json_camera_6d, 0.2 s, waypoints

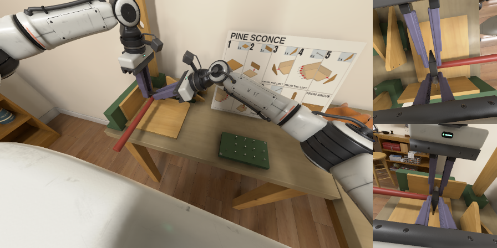R -114 -120 511, -83 11 54, 28 -76 59, 21. L -161 -131 521, -3 60 80, -29 76 -58, 21. Base. Head 20 52. Camera 416, 0 -62 -79
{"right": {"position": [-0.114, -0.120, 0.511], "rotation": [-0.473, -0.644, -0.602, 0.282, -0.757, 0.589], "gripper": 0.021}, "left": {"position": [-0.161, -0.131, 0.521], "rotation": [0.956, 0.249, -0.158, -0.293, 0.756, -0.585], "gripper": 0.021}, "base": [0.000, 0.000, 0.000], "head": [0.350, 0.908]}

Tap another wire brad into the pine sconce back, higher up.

{"right": {"position": [-0.129, -0.121, 0.509], "rotation": [-0.451, -0.648, -0.613, 0.274, -0.755, 0.596], "gripper": 0.000}, "left": {"position": [-0.164, -0.130, 0.521], "rotation": [0.955, 0.250, -0.158, -0.294, 0.755, -0.587], "gripper": 0.000}, "base": [0.000, 0.000, 0.000], "head": [0.348, 0.908]}
